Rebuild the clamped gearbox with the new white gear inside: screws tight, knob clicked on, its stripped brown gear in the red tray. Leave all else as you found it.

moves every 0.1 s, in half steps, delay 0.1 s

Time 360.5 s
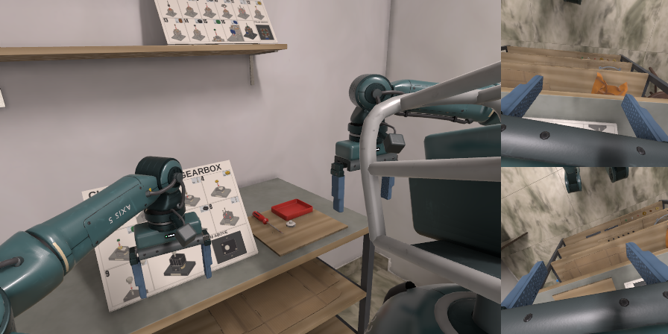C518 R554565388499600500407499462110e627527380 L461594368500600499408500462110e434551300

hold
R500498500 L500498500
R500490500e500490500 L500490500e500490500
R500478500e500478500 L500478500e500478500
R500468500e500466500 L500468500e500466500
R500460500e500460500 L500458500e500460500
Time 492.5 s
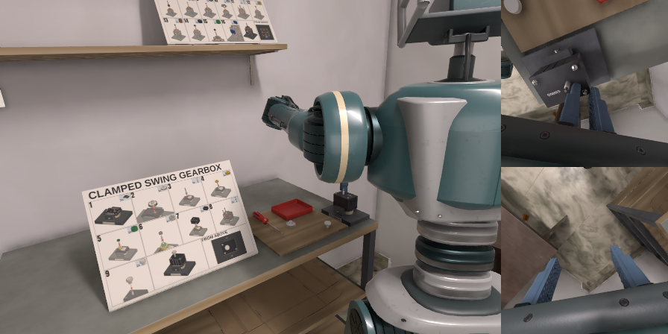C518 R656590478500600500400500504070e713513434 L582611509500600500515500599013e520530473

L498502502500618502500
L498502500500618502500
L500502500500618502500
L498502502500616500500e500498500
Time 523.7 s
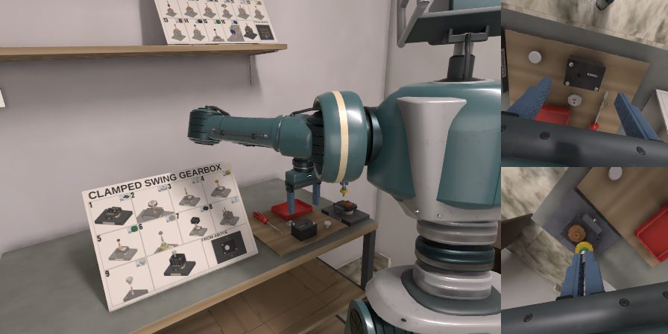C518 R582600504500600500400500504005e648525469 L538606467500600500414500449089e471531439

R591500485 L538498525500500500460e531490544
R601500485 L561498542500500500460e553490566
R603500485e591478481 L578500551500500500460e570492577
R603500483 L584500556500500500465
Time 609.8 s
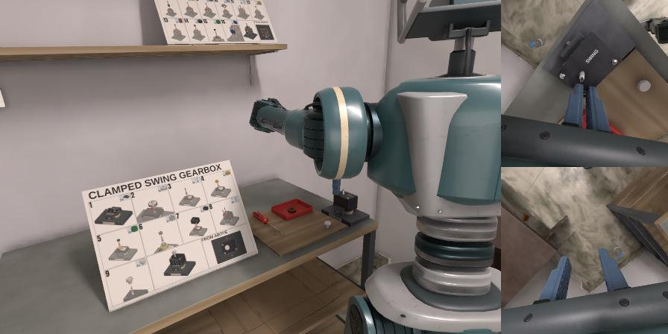C518 R656589478500600500400500504040e714513435 L574611504500600500440500420007e511532471

L502500500500616500500
L502500500500616500500
L500500500500616500500
L500500500500618500500
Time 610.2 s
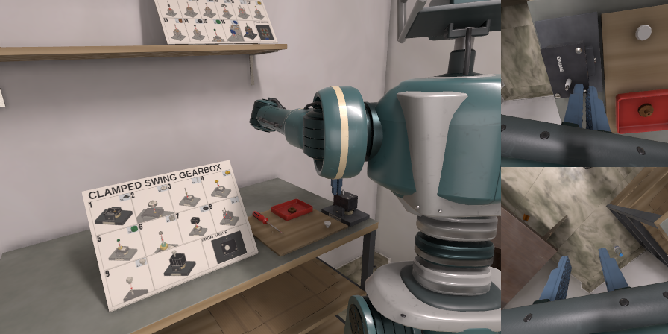C518 R656589478500600500400500504040e714513435 L574611504500600500400500493007e511531471

L500500500500616502500
L502500500500616502500
L502500500500608500500
L500500500500570500500
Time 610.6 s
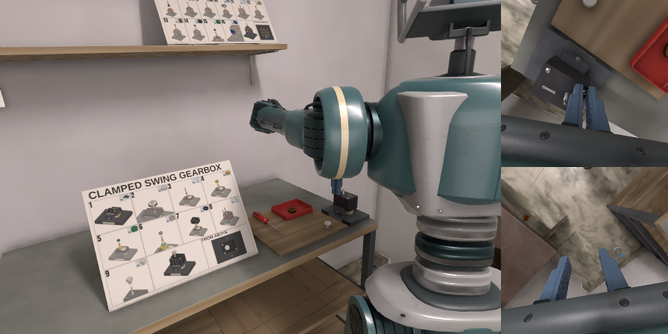C518 R656589478500600500400500504040e714513435 L574611504500600500428500570007e511532471

L500500500500518500510
L500500500500458500507e502492502
L500500500500410500500
L500500500500388500500
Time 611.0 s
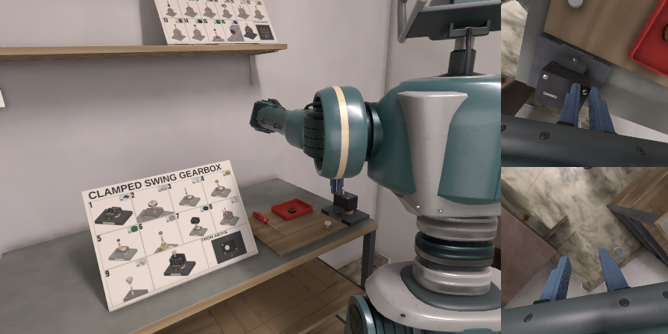C518 R656589478500600500400500504040e714513435 L574611504500600500421500561014e511532471

L500500500500384500500
L500500500500384498500
L500500500500384498500
L500500500500382500500e502496502
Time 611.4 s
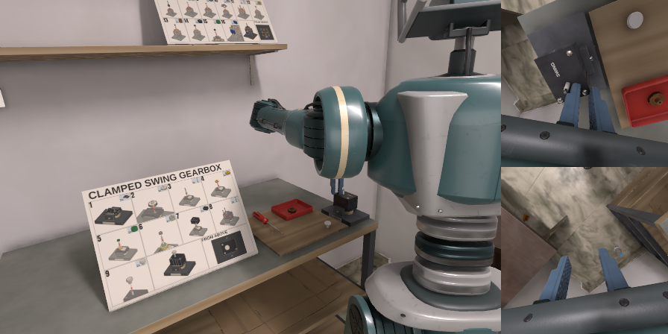C518 R656589478500600500400500504040e714513435 L574611504501600500400500492014e511532471

L500500500500382500500
L500500500500382500500
L500500500500384500500e498496500
L500500502500384500500
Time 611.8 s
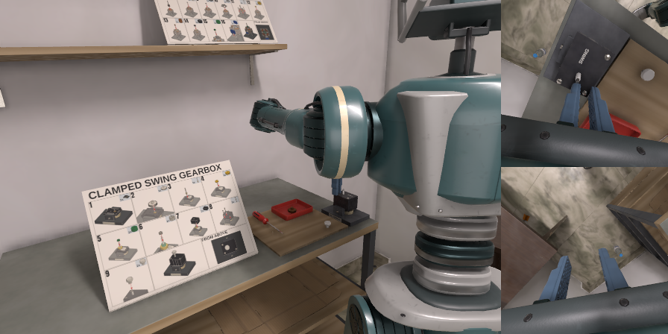C518 R656589478500600500400500504040e714513435 L574611504500600500441500419014e511532471

L500500500500386500500
Re498500500 L500500500500382498500e500496500
L500500500500384498500
L500500500500384500500
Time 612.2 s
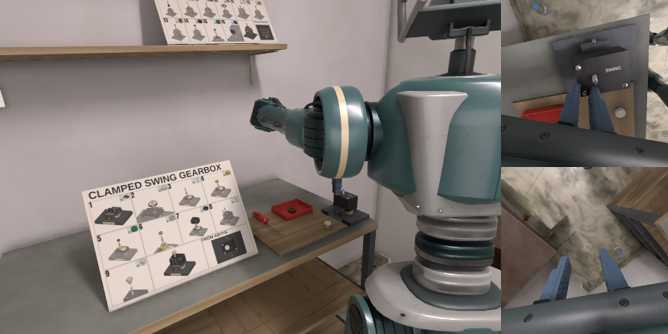C518 R656589478500600500400500504040e714513435 L574611504501600500531500405014e511531471

L500500500500382500500
L500500500500382500500
L500500500500384500500e502492500
L500500500500384500500
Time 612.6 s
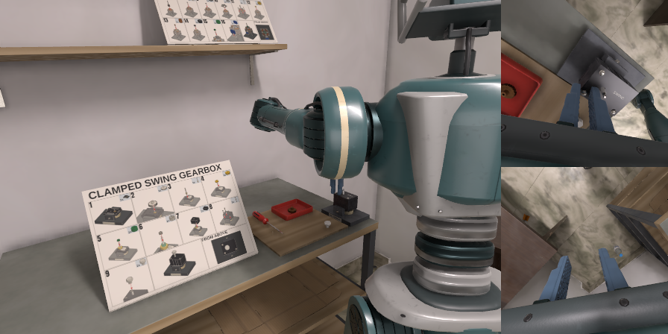C518 R656589478500600500400500504040e714513435 L574611504500600500592500461013e511530471

L500500500500384500500
L500500500500384498500
L500500500500384498500
L500500500500384500500
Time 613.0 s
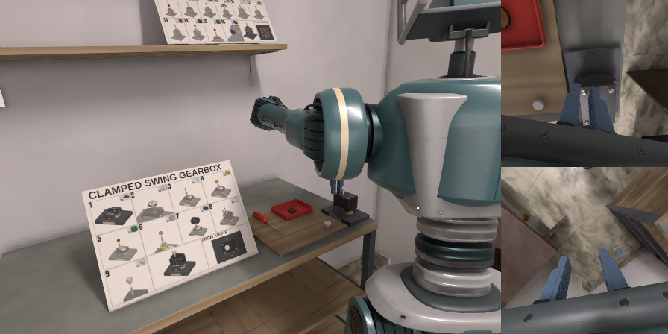C518 R656589478500600500400500504040e714513435 L574611504501600500594500533014e511530471

L500500500500382500500e504494502
L500500500500382500500
L500500500500384500500
L500502500500384500500
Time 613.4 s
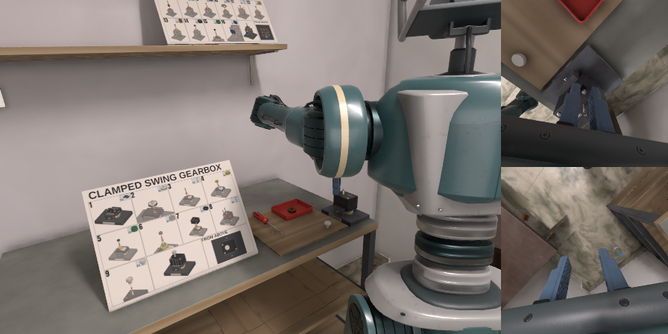C518 R656589478500600500400500504040e714512435 L574611504500600500538500593014e512529471

L502500500500390498500e502490500
L502500500500430498500
L502500500500474500500
L500500500
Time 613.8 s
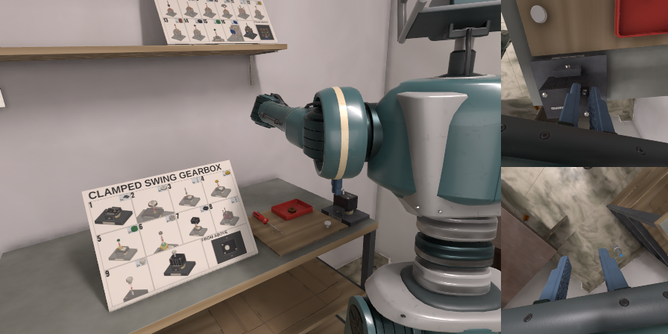C518 R656589478500600500400500504040e714513435 L574611504500600500476500597014e512528471

hold
hold
hold
L500500500500546500494
L500500500500594500500
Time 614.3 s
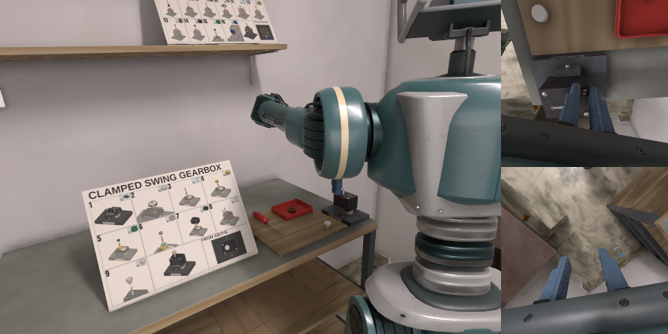C518 R656589478500600500400500504040e714513435 L574611504500600500487500599011e512528471

L500500500500616500500
L500500500500616502497
L500500500500616502500
L500500502500616500500
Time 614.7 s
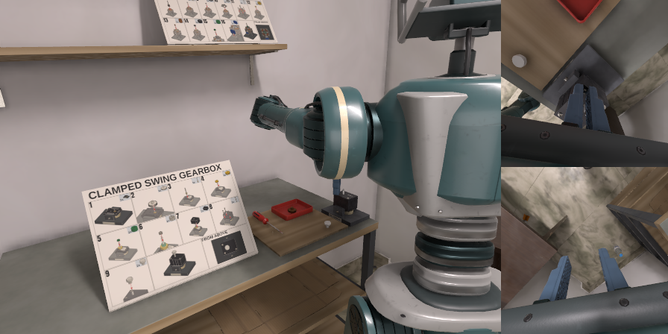C518 R656589478500600500400500504040e714513435 L574611504500600500558500582006e512529471

L500500502500616500500
L500500502502616500500e500498500
L500500502502616500500
L500500502502618500500
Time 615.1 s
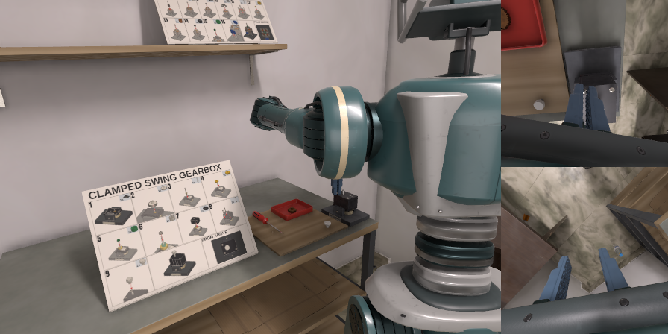C518 R656589478500600500400500504040e714513435 L574611504500600500599500511006e511530471

L500500502500616500500
L502500502500616500500
L502500502502618500500
L502500502502616500500e502494500
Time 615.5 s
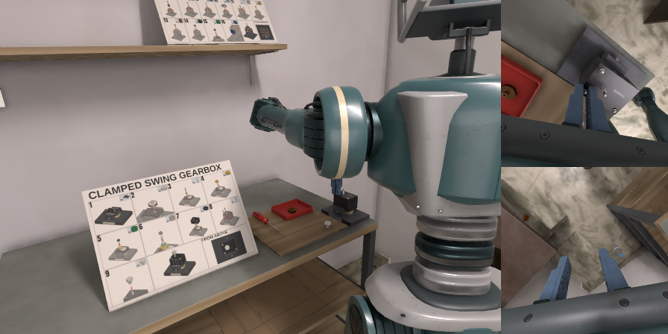C518 R656589478500600500400500504040e714513435 L574611504500600500567499425006e511531471

L502500502500616500500
L502500502500618500500
L502500500500618500500
L502500500502616500500
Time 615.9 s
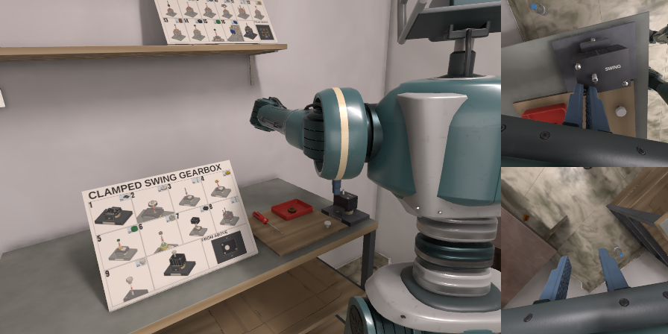C518 R656589478500600500400500504040e714513435 L574611504500600499498499400006e511531471

L502500500500616500500
L502500500500616500500
L502500500500616500500e500498500
L502500500500618500500
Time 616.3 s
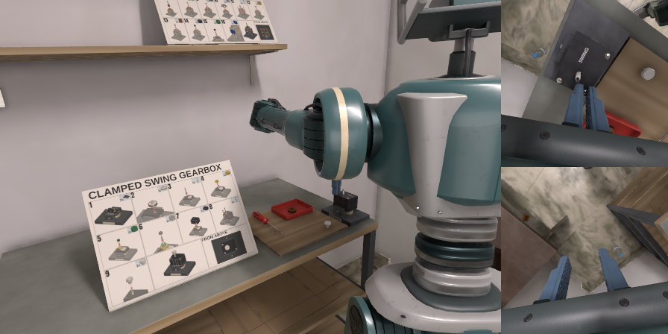C518 R656589478500600500400500504040e714513435 L574611504500600500424500434006e511532471

L502500500500618500500
L502500500500616500500
L502500500500616500500
L500500500500616500500
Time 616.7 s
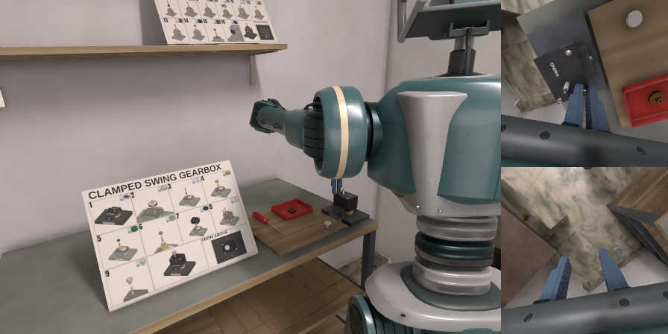C518 R656589478500600500400500504040e714513435 L574611504500600500401500513006e511532471

L500500500500618500500e502496502
L500500500502608500500
L500500500502570500500
L500500500500518500507
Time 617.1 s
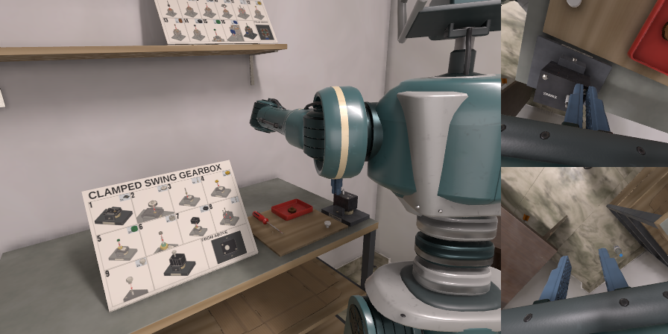C518 R656589478500600500400500504040e714513435 L574611504501600500443500582006e511532471

L500500500500456500500
L500500500500410500500
L500500500500388500500
L500500500500382500500e502496502
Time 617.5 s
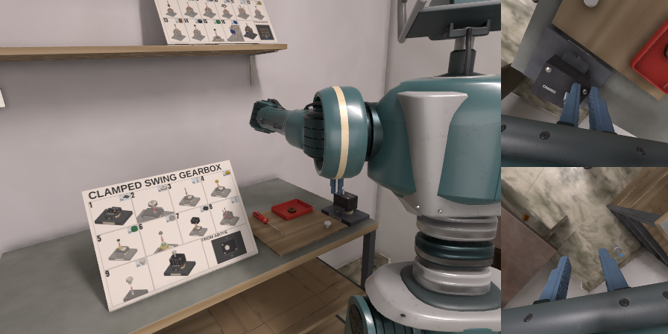C518 R656589478500600500400500504040e714513435 L574611504500600500415500552013e511532471

L500500500500382500500
L500500500500382498500
L500500500500384498500
L500500500500384500500e502496502
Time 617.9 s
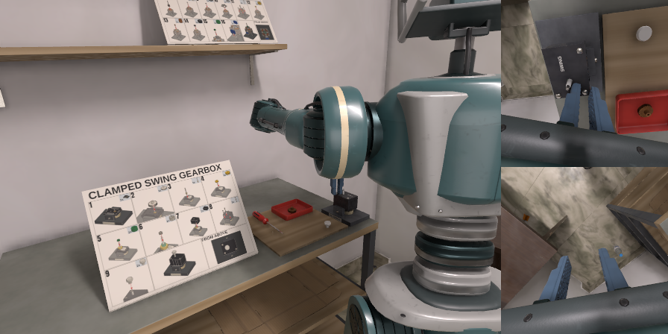C518 R656589478500600500400500504040e714513435 L574611504500600500408500460013e511532471

L500500500500384500500
L500500500500384498500
L500500500500384498500
L500500500500384500500e502494502
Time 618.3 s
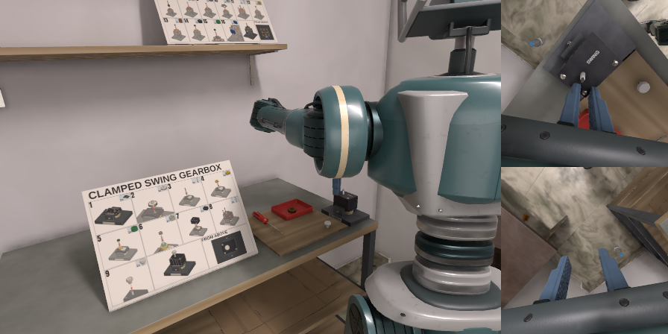C518 R656589478500600500400500504040e714513435 L574611504501600500469500405013e511532471

Re504508498 L500500500500384500500
L500500500500382500500
L500500500500384500500e502494500
L500500500500384498500
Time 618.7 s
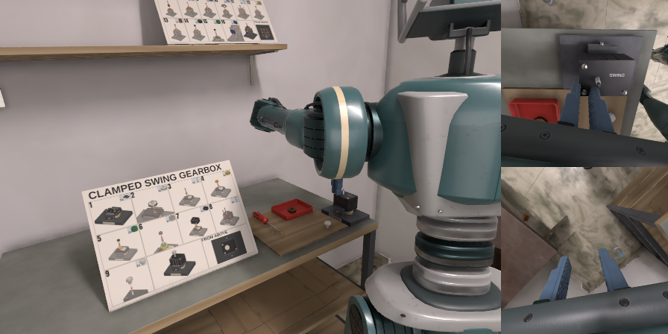C518 R656589478500600500400500504040e714514435 L574611504500600500541500409013e511531471

L500500500500384498500
L500500500500384500500
L500500500500382500500
L500500500500382500500
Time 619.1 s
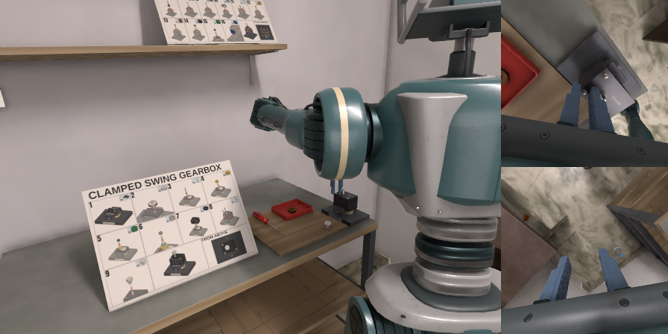C518 R656589478500600500400500504040e714514435 L574611504500600500598500481013e511530471

L500500500500384498500e500494500
L500500500500384498500
L500500500500386500500
L500502500498382500500
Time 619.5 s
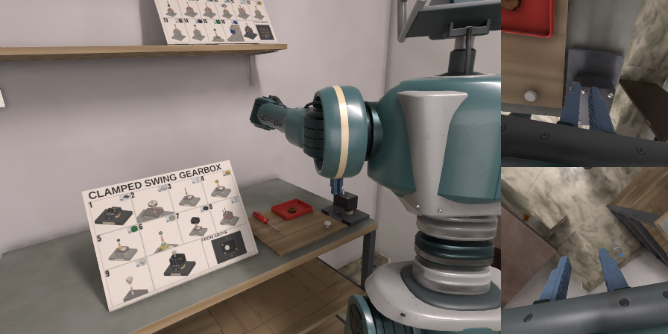C518 R656589478500600500400500504040e714513435 L574611504500600500580500561013e511530471

L500500500500382500500e506492502
L500500500500384500500
L502500500500384498500
L500500500500392498500
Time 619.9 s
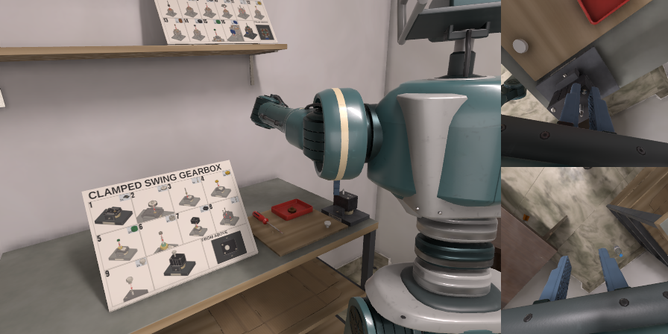C518 R656589478500600500400500504040e714514435 L574611504500600500518500598013e512529471

L498500500500430500500
L500500500500472500500
hold
hold
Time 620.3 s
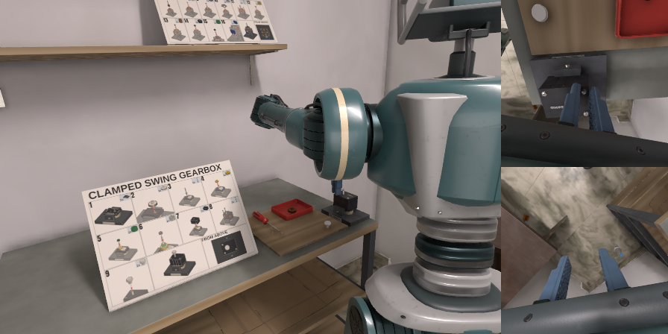C518 R656589478500600500400500504040e714514435 L574611504500600500475500597013e512529471

hold
L500500500500548500494
L500500500500594502500
L498500500500614502500
L498500500500616500500e500496500
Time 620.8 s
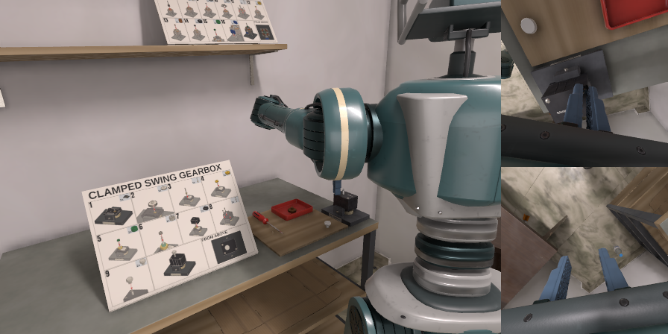C518 R656589478500600500400500504040e714514435 L574611504500600500519500598007e512530471

L498500502500616500500
L500500502500616502497
L500500502502618502500
L500500502502618500500
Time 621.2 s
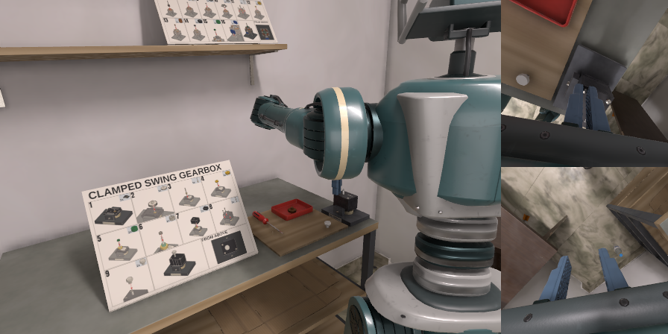C518 R656589478500600500400500504040e714514435 L574611504500600499586500551006e512530471

L500500502500618500500
L500500502500616500500
L500500502502616500500
L502500502502616500500e500498500
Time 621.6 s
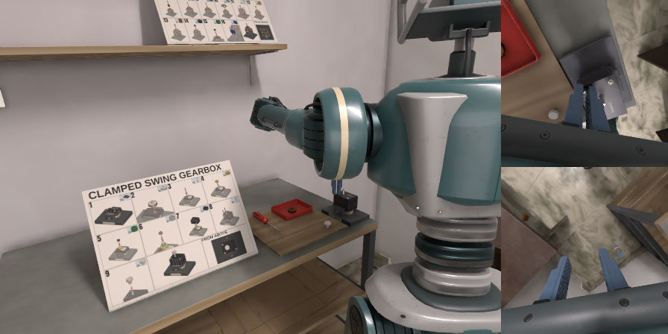C518 R656589478500600500400500504040e714514435 L574611504500600499595500469006e511531471

L502500502500616500500
L502500502500618500500
L502500502500616500500
L502500502500616500500
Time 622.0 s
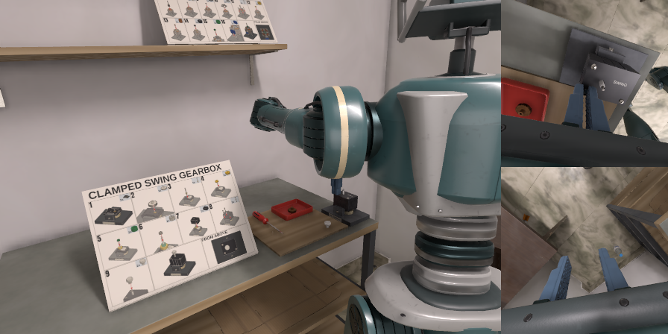C518 R656589478500600500400500504040e714513435 L574611504500600500540500408006e511531471

L502500502500618500507
L502500500502616500500e498498500
L502500500502616500500
L502500500500618500500
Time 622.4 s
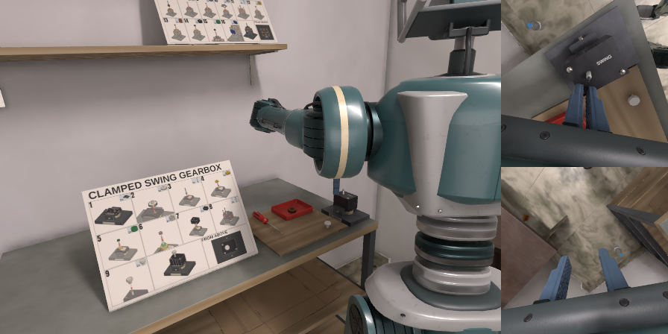C518 R656589478500600500400500504040e714513435 L574611504500600500458500409006e511531471

L502500500498618500500
L502500500498616500500
L502500500500616500500e502498502
L502500498500616500500
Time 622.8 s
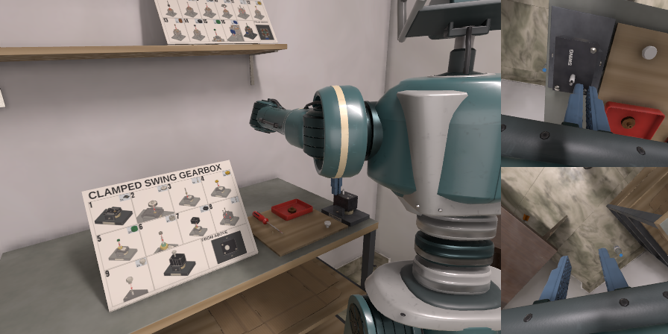C518 R656589478500600500400500504040e714513435 L574611504500600500407500462007e511532471

L502500498500618500500
L502500498500618500500
L500500498500616500500
L500500500500608502500
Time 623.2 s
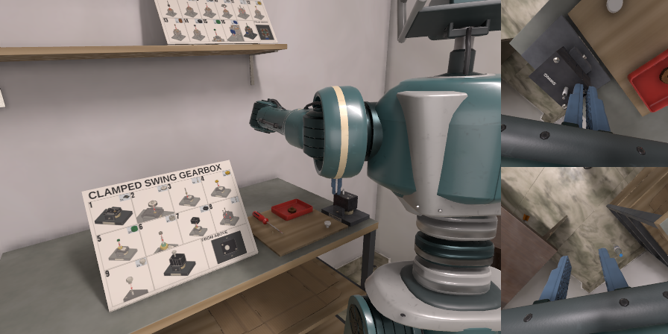C518 R656589478500600500400500504040e714513435 L574611504501600500411501545007e511532471

L500500500500570502500
L500500500500518500510
L500500500500458500507e502492502
L500500500500410500500
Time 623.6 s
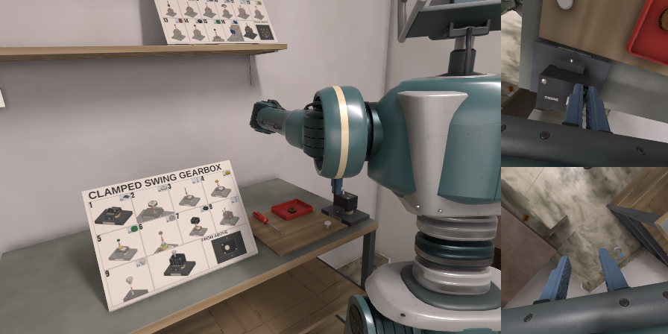C518 R656589478500600500400500504040e714513435 L574611504500600500440500580012e511532471

L500500500500388500500
L500500500500384498500
L500500500500382498500
L500500500500384500500e502496502
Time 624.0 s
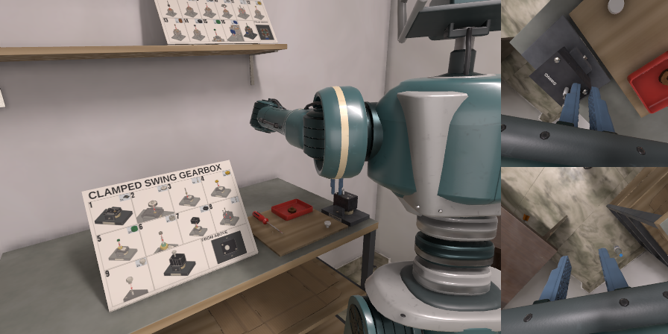C518 R656589478500600500400500504040e714514435 L574611504500600500401501513014e511532471

L500500500500384500500
L500500500500384500500
L500500500500384500500
L500500500500384498500e498496500
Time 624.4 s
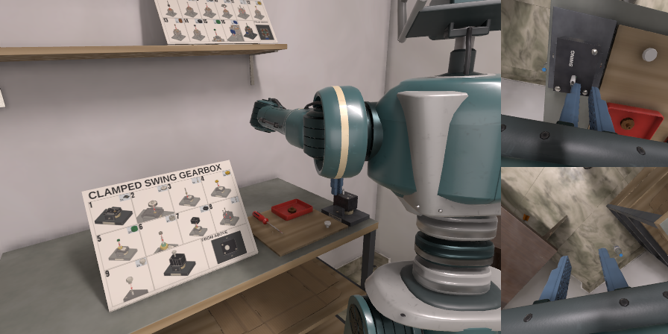C518 R656589478500600500400500504040e714513435 L574611504500600500425500434014e511532471

L500500500500384498500
L500500500500384500500
L500500500500384500500
L500500500500382500500e500496502
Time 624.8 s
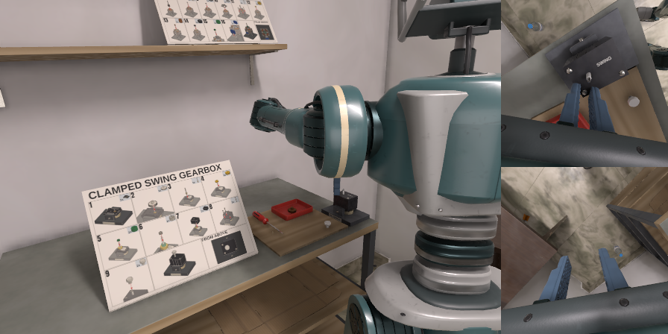C518 R656589478500600500400500504040e714513435 L574611504500600500499500400014e511531471

L500500500500384500500
L500500500500384500500
Re500500498 L500500500500382500500e500496500
L500500500500382498500
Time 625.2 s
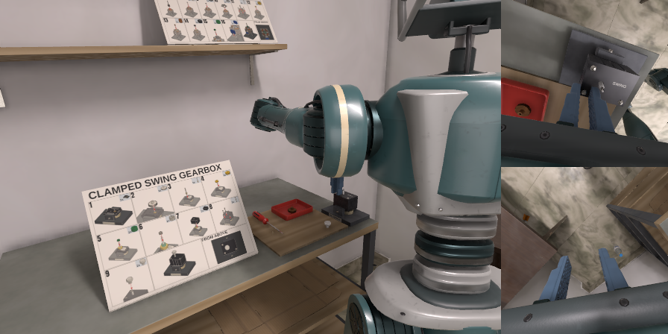C518 R656589478500600500400500504040e714513435 L574611504500600500575500433013e511531471

L500500500500384498500
L500500500500384500500
L500500500500382500500e506490502
L500500500500384500500
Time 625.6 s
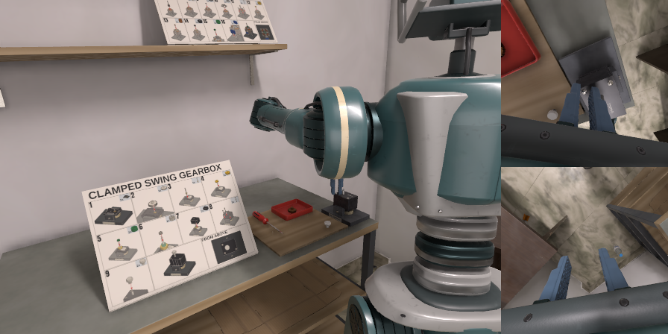C518 R656589478500600500400500504040e714513435 L574611504500600500600500502014e511531471

L500500500500384500500
L500500500500382500500
L500500500500382498500
L500500500500382498500
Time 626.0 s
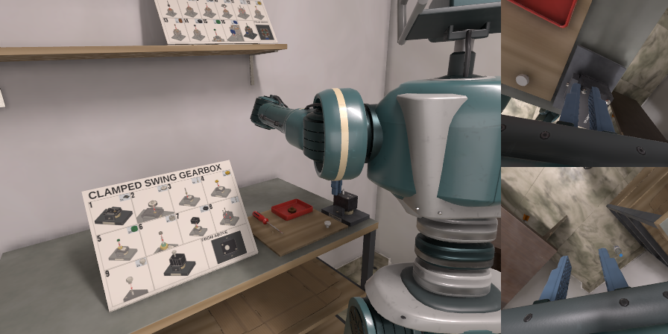C518 R656589478500600500400500504040e714514435 L574611504500600500557500582014e512529471

L500500500500384500500
L500500500498392500500
L500500500500430500500
hold
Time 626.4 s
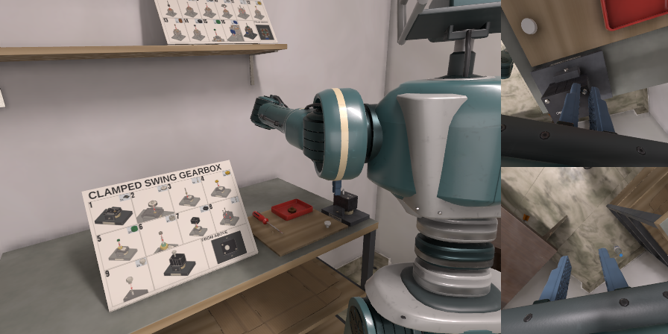C518 R656589478500600500400500504040e714514435 L574611504500600500481500598014e512529471

hold
hold
L500500500500548500494e500496500
L500500500500596500500
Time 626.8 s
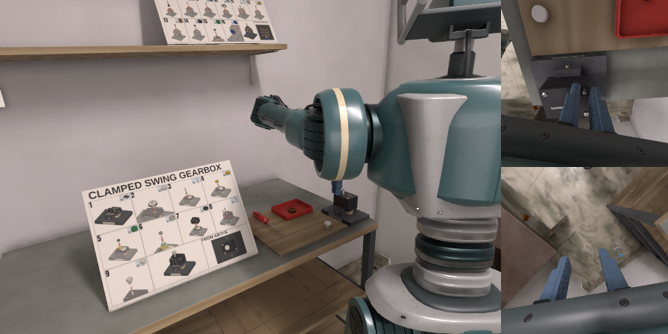C518 R656589478500600500400500504040e714513435 L574611504500600500479500598014e512529471

L500500500500616500500
L500502500500618500500
L500502500500620502497
L500502500500620502500
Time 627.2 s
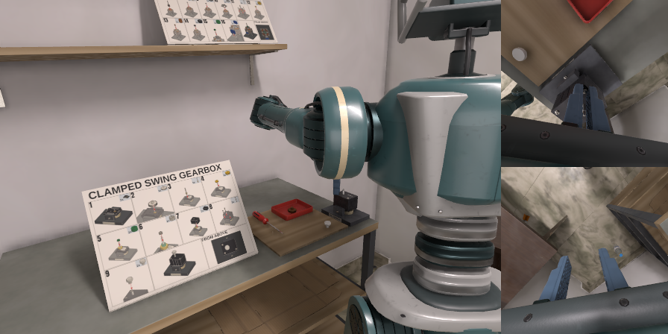C518 R656589478500600500400500504040e714513435 L574611504501600500559500581007e511530471

L500502502500618500500e500500500
L500502502500618500508
L500502502500620500500
L500502500500620500500
